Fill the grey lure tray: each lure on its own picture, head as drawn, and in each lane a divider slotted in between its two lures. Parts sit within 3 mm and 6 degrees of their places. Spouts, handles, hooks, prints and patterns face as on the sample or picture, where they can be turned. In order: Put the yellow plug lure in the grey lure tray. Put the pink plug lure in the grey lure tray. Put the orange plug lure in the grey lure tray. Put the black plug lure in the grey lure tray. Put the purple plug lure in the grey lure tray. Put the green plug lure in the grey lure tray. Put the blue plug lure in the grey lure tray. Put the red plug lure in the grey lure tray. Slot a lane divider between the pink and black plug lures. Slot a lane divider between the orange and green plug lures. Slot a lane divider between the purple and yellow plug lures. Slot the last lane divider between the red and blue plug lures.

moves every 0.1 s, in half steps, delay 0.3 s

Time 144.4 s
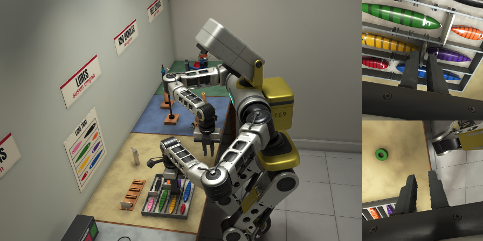C533 R504741549500600500598500481019e469682612 L467749511500600500520500598013e506690450

L409488476498496499500
L393492473500496500500
L389496471500496500500
L388500469
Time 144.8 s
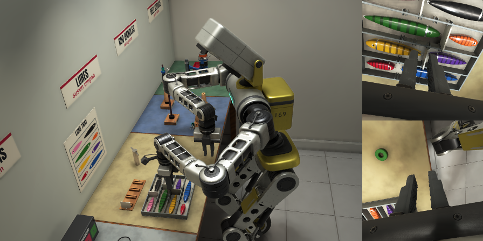C533 R504741549500600500598500481019e469682612 L458746508500600500519500598016e502689453

L389504471499496502500
L393508473
L403512474499498502500
L436514483
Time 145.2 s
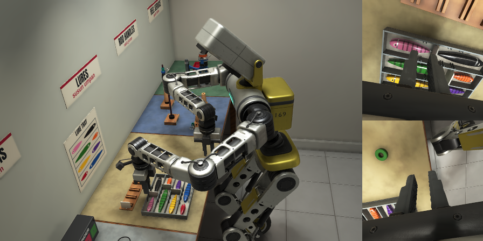C533 R504741549500600500598500481019e469682612 L434745502501600500517500599016e492688464

L469512492
L489508496
hold
hold
